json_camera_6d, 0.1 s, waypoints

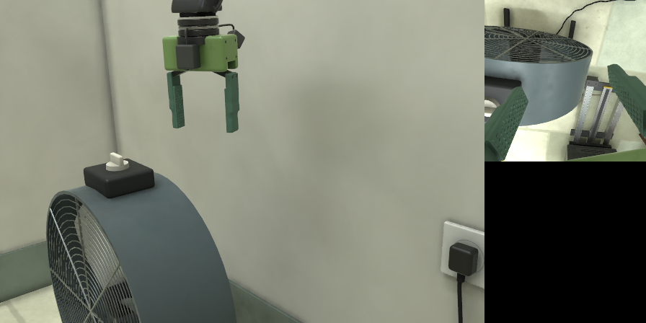R -61 -62 882, 4 96 28, 88 10 -46, 92. Camera 788, -4 -96 -28
{"arm": {"position": [-0.061, -0.062, 0.882], "rotation": [0.473, -0.268, 0.840, 0.880, 0.097, -0.465], "gripper": 0.092}}

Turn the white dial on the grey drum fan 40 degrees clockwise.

{"arm": {"position": [-0.081, -0.065, 0.885], "rotation": [0.408, -0.274, 0.871, 0.912, 0.079, -0.402], "gripper": 0.081}}
